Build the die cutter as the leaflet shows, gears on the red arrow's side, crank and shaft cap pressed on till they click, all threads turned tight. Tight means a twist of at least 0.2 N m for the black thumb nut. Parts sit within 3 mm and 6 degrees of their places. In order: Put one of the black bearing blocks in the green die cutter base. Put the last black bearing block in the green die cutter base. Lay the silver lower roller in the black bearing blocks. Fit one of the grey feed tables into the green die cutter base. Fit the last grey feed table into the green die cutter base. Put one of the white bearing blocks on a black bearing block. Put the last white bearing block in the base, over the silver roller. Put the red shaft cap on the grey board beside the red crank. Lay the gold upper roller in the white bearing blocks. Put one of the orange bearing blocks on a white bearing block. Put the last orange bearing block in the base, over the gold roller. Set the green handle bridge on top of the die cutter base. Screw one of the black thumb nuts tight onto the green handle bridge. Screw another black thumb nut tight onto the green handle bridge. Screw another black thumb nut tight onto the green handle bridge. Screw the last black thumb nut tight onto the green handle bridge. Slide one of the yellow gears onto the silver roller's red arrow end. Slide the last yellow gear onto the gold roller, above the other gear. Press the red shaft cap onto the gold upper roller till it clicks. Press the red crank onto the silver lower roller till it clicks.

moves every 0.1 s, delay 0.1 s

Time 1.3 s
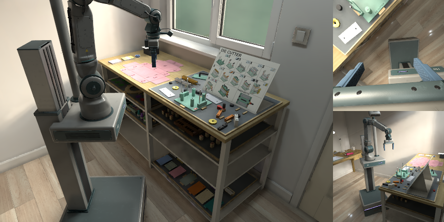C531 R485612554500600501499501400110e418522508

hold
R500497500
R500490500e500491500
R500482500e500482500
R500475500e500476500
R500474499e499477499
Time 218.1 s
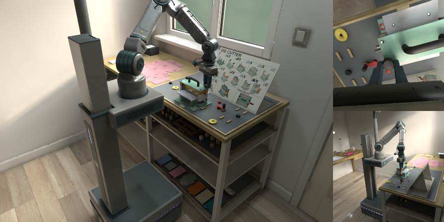C531 R559650561501600503466498594023e494541593

R496500495498560502500
R496500496499539501500
R496500496499516501500
hold
hold
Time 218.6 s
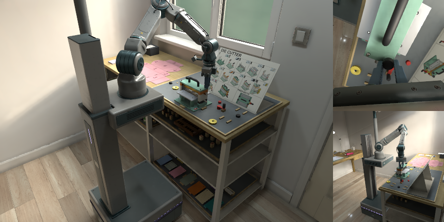C531 R559651560501600502542497590023e493549601

R499499499500500500500
hold
hold
hold
R500500500500500500500
hold
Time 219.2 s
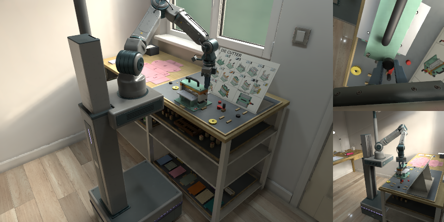C531 R559651560501600502543497590023e493549601

hold
hold
R499500500500496501511
R497500499499475501500
R496500498499454501500
R495500497499441501500
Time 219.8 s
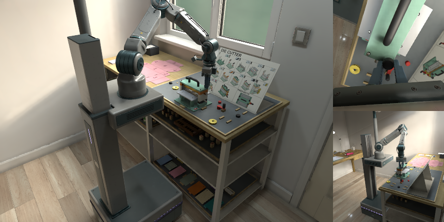C531 R559651560501600502532498595023e493548600

R495500497499439501500e504481481
R495500496499438501500e504482481
R499499499500439501500e505482479
R501500500500439501500
R501499500500439501500
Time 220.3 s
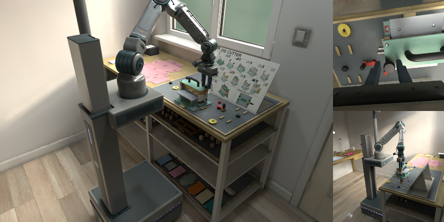C531 R558651560500600501434499575034e495538590

R500499500500439500500
R500500500501440500500
R500500500501440501500e506488478
R500500500500440501500
R500500501500439500500
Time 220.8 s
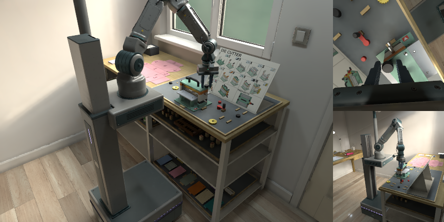C531 R558650559500600502402500479034e498531577

R500500500500439500500
R500500499500440500500
R500500500500440501500
R500499500501440501500
R500499499501440501500e506494482
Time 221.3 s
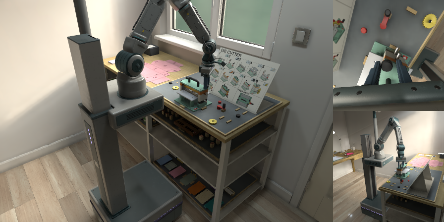C531 R558650560500600501470500404034e500526566

R500500499501440500500
R499501501500439500500
R500500500500439500500
R500499500500440500500
R500499500500440500500
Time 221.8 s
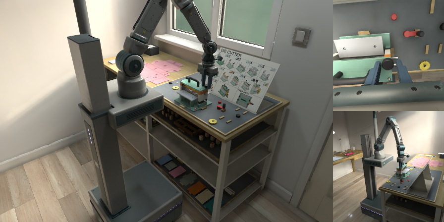C531 R558650559500600501569501428034e503524556

R500500500500447500466
R500501500500487500500
R499501500500530500500
R499501500500556500500
R500500500500561500500e494504521
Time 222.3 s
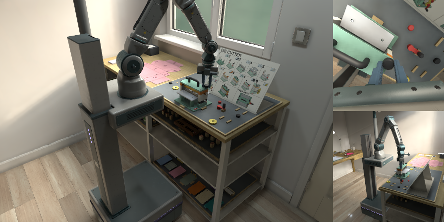C531 R558650559500600500594500465024e504523552

R500500500500562500500
R501500499500562500500
R501500499500562500500
R502500498500561500500
R502500497499561500500
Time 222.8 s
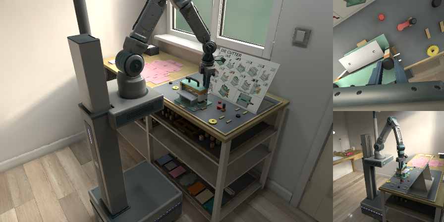C531 R557650560500600501526501403024e501525562

R502500496499562500500
R502500496499562499500
R502500495499562499500
R502500494498562500500e493512527
R501500494498562500500e493514528
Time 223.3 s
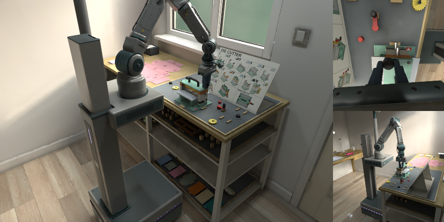C531 R558650561500600502421501438024e499528572

R501500493498562500500e493515528
R500500493498562500500
R499500493498562500500
R499500493498561500500
R498500493498561501500
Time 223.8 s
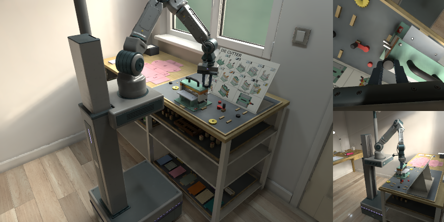C531 R559650561500600503408499539024e496535584

R497500493498562501500
R497500494498562501500
R496500494498561501500
R496500495499561501500e495524524
R496500495499558501500
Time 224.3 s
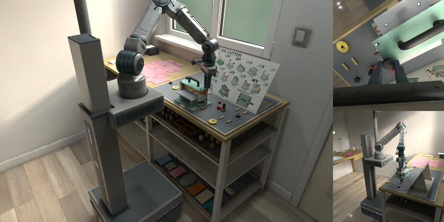C531 R559650561501600503489498599024e494544595

R496500496499538501500
R496500496499516501500
hold
hold
R499499499500500500500
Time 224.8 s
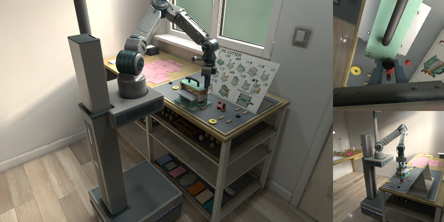C531 R559651560501600502542497591024e493549601

hold
hold
hold
R500500500
hold
hold
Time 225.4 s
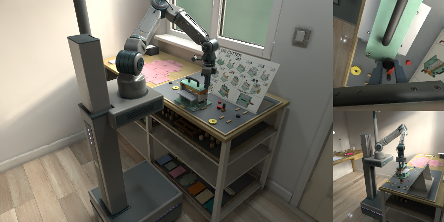C531 R559651560501600502542497591024e493550601

hold
R499500500500496500510
R498500498499476501500
R497500497499455501500
R498500498500442501500
R498500499500440500500e503481481
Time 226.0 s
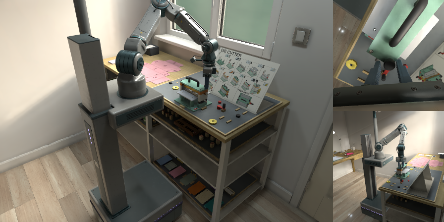C531 R558651560500600502513498599034e494547598

R499499500500439500500
R500499501500439500500
R501499500500439501500
R500500500500439501500
R500500500501439500500e506485478
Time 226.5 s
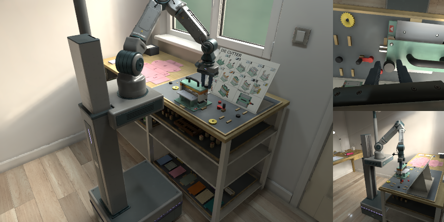C531 R558650560500600501420499559034e496537587

R500500500501440500500
R500500499500440500500
R500500500500440500500
R499500500500439501500
R500500500500439501500
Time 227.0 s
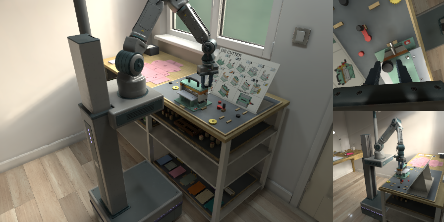C531 R558651559500600501409501459034e498530576

R500500500500439501500
R500499500501440500500
R500500500501440500500e505494481
R500500500500440500500
R500500501500439501500
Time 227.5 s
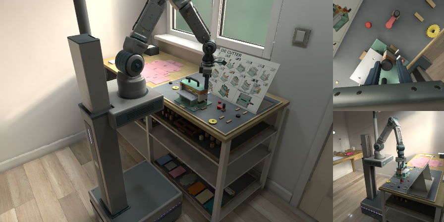C531 R558650559500600501492501400034e501525564

R500499500500440501500
R500500499500440500500
R500500500500447500466
R500500500500486500500
R501500500500530500500
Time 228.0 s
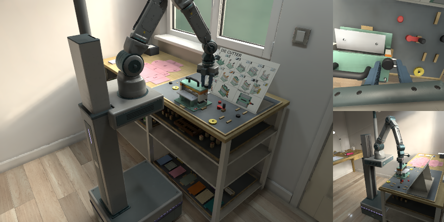C531 R558650559500600500581500442024e503524555

R501500500500556500500
R501500499500562499500
R501500499500563499500e493505523
R502500498500563499500
R502500497499563500500
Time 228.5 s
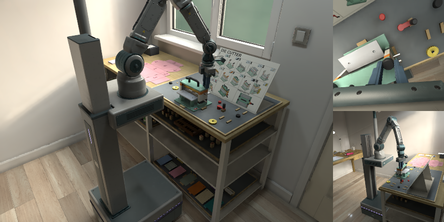C531 R557650560500600501517501401024e502525562

R502500497499563500500
R502500496499563499500
R502500495499563499500
R502500494498563500500
R501500494498563500500
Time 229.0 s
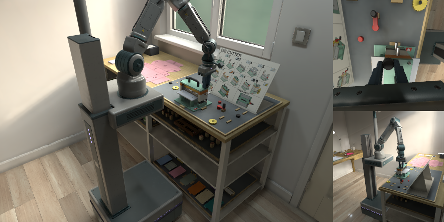C531 R558651561500600502422501437024e499528573

R501500493498563500500
R500500493498563500500
R499500493498563500500e492518528
R499500493498562500500e492519529
R498500494498562500500
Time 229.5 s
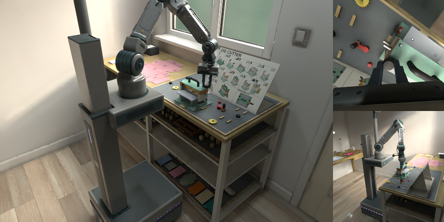C531 R558651561500600503407499538023e496535584

R498500495498563500500
R498500495498563500500
R498500495498562500500
R498500495499562500500
R498500496499559500500
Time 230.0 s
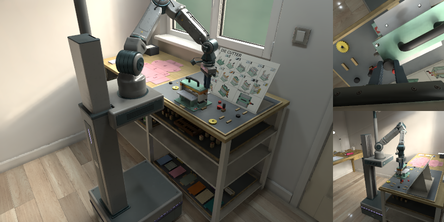C531 R559651561500600502488498599023e494544596

R498500496499539501500
R498500496499517501500
hold
hold
R500500499500500500500
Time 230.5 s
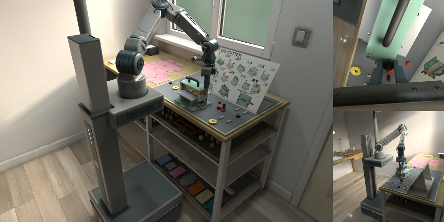C531 R559651561500600503541498591023e493549600

hold
hold
hold
R500500500500500500500
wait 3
R500500499499497500511
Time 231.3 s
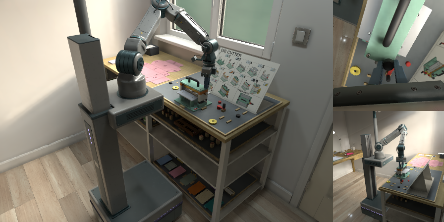C531 R559651561500600503540497591023e494549600

R499500498499477500500
R498500497499454500500
R499499497500440500500
R499499499500437500500e504480480
R500499500500436500500
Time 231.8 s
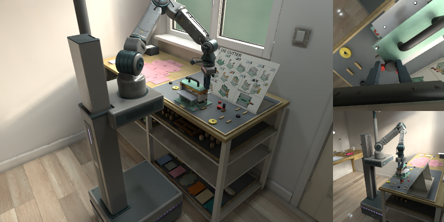C531 R558651560500600502478498598034e494543595

R500500501500436500500
R500500500500436501500
R500500500500436501500
R500500500500436500500
R500499500501437500500e506487477
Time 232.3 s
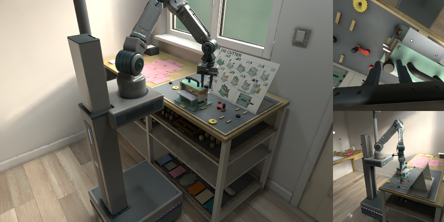C531 R558651560500600501403500523034e497534584

R500499500501437501500
R500500500500436501500
R500500500500436500500
R500500500501437500500
R500500500501437500500
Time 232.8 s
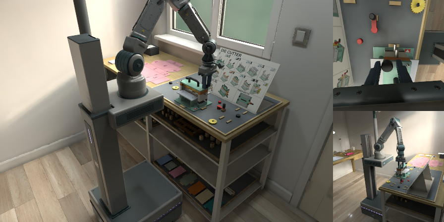C531 R558651560500600501428501430034e499528571

R500500500500437500500
R500500500500436500500
R500500500500436501500e506496483
R500500500500437501500
R500500500500437500500
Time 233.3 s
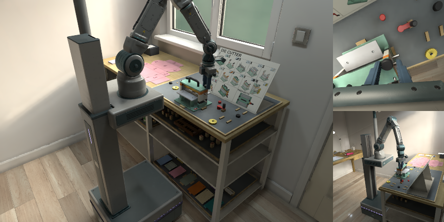C531 R558651559500600501542501409034e503524560

R500500500500437500500
R500500499500436500500
R500500500500436501500
R500500500501437501500
R500500500501437500500e505499483
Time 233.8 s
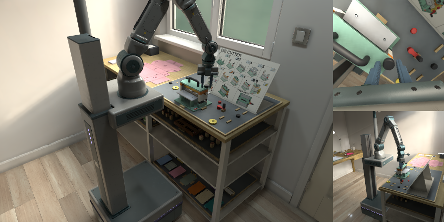C531 R558651559500600500600500497034e505523550

R500500500501437500500
R500500500500436500500
R501500500500436500500
R500500500500437500500
R500500500500441500466
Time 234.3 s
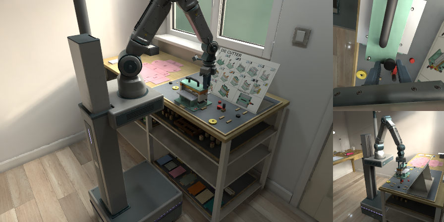C531 R558651559500600500546500589034e508523541

R500500500500461500500
R499500497
R499500497500498501500
hold
hold
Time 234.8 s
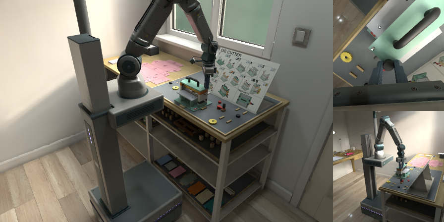C531 R558651559500600500502500600024e510524536

R499500497500524500500
R499500497500547500500
R499500497500560500500e492498520
R499500497499562500500
R499500497499562500500
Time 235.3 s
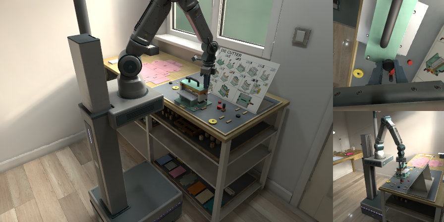C531 R558651560500600500558499581024e508523540

R499500497499561500500
R499500497499561500500
R499500497499562500500
R499500497499562500500
R499500497499562500500
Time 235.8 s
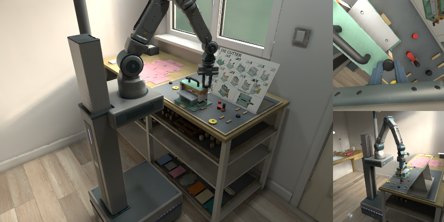C531 R558651560500600501600500491024e505523549

R499500497499561500500
R499500497499561500500
R499500497499562500500
R499500497499562500500
R499500497499562500500
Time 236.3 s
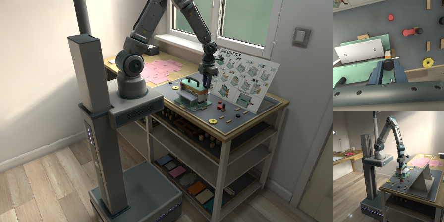C531 R558651560500600501542501409024e503524558

R499500497499561500500e493506524
R499500497499561500500
R499500496499561500500
R499500496499562500500
R499500496499560500500
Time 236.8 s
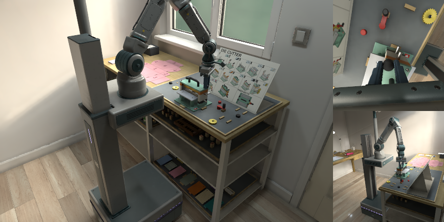C531 R558651560500600502444501417024e500527568

R499500497499551500500
R499500496499541500500
R499500496499536500500
R499500496499535500500
R499500496499534500500
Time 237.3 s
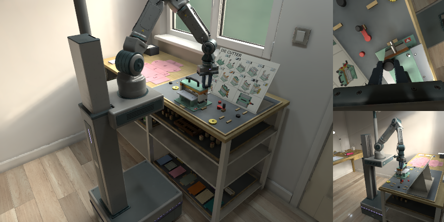C531 R558651561500600502402501480024e498530576

R499500496499534500500
R499500496499534501500e496511518
R499500496499533501500
R499499497499526500500
R499499498499519499500
